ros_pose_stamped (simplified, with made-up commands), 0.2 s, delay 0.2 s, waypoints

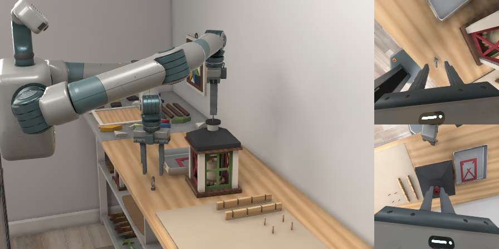R 706 -11 303, 0 -1 -100, 34 94 -1, 21. L 480 19 77, 1 0 -100, 90 -43 1, 52. Base. Camera 89 -1940 918, 25 92 -31, 97 -26 -1
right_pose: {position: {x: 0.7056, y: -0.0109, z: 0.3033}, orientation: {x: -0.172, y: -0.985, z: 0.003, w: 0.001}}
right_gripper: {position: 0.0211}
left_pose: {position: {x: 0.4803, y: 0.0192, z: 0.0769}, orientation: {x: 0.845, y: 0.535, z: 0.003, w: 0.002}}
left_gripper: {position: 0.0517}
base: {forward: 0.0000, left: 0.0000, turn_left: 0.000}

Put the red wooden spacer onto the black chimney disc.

right_pose: {position: {x: 0.7056, y: -0.0113, z: 0.3034}, orientation: {x: -0.172, y: -0.985, z: 0.001, w: 0.000}}
right_gripper: {position: 0.0000}
left_pose: {position: {x: 0.4802, y: 0.0190, z: 0.0769}, orientation: {x: 0.846, y: 0.533, z: 0.002, w: 0.001}}
base: {forward: -0.0004, left: 0.0000, turn_left: 0.000}
